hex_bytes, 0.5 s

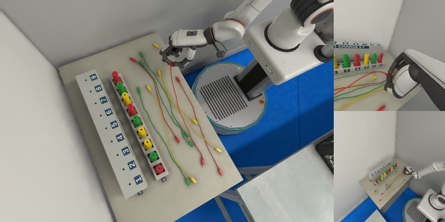R 70 729 454, -32 91 -26, -93 -24 30, 0, tips 24 53 154, 26 80 157, 9 64 89, -15 61 80, -31 59 72. Base. Camera 891, 7 95 31, 100 -7 0

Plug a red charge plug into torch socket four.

CA4A888D9654C92B6CFFC800800800800800800800800800800800800800800800800800800
